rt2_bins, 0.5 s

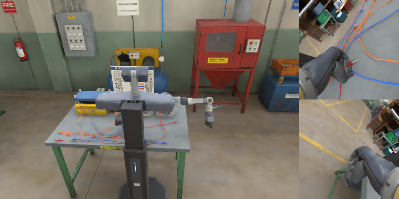R 279 -614 77, 0 -2 -100, -100 -1 0, 9, tips 17 30 106, 18 64 107, 6 43 74, -10 40 66, -22 39 59. L 282 231 49, 2 2 -100, 84 -54 0, 1, tips 17 -35 106, 19 -56 108, 6 -45 63, -10 -42 56, -22 -42 51. Base. Camera -1208 -265 1232, 85 11 -51, 11 -99 -3

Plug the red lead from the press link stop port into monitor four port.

0 128 128 128 128 128 128 231 128 128 128 128 128 128 128 128 128 128 128 128 128 128 128 153 115 130 129 128 58 255 128 128 128 128 128 128 128 128 128 128 128 128 128 128 128 128 128 128
